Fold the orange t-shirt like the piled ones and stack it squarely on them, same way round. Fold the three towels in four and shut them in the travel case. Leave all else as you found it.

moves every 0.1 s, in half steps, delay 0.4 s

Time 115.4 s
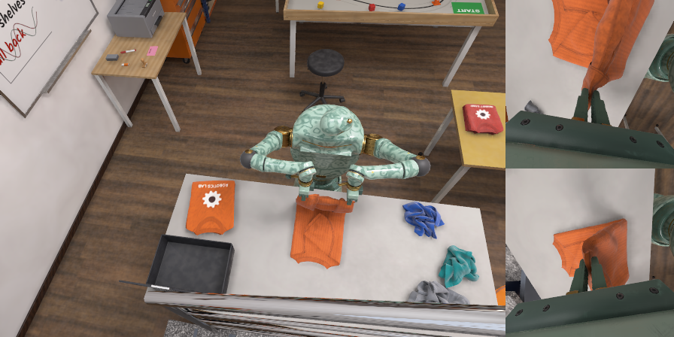C558 R533875436497598483517517597008e468830472 L587872427497598482517518597008e661824447

hold
hold
hold
hold
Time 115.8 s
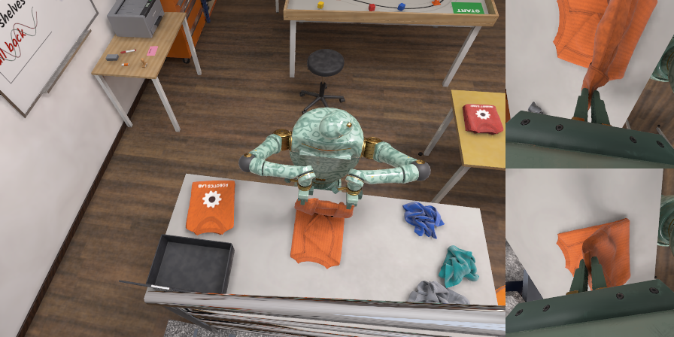C558 R532875431497598483517517597008e467830466 L586872422497598482517518597008e660824442

hold
hold
hold
hold
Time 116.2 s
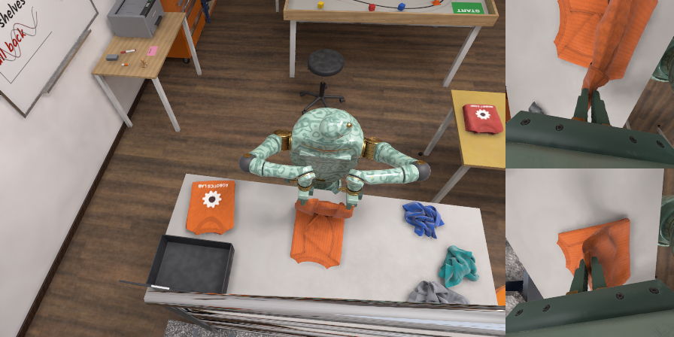C558 R532875431497598483517518597008e466830465 L586872422497598482517518597008e660824441

hold
hold
hold
hold
hold
